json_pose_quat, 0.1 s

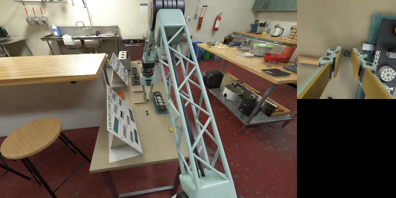R 838 -295 24, 0 0 -100, -39 -92 0, 26. Base. Head -31 36. Camera 55 165 680, 69 -41 -59, -51 -86 0
{"arm": {"position": [0.838, -0.295, 0.024], "rotation": [0.001, -0.980, 0.197, 0.000], "gripper": 0.026}, "base": [0.000, 0.000, 0.000], "head": [-0.538, 0.628]}

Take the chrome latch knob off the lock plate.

{"arm": {"position": [0.838, -0.295, 0.034], "rotation": [0.001, -0.980, 0.197, 0.001]}}
